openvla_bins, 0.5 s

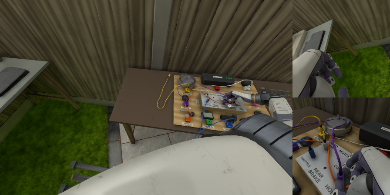R 501 38 729, -60 60 54, -35 -80 49, 0, tips 21 37 107, 18 60 109, 6 45 63, -10 44 55, -22 42 50. L -563 140 315, 0 57 82, 37 76 -53, 10, tips 17 -29 107, 18 -65 108, 6 -43 74, -10 -40 66, -21 -40 59. Base. Head -22 55. Camera 1475, 0 -58 -82

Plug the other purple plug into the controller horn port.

128 129 129 127 142 145 0 128 128 128 128 128 128 128 128 128 128 128 128 128 128 128 128 128 128 128 128 128 27 128 128 128 128 128 128 128 128 128 128 128 128 128 128 128 128 128 128 128 128
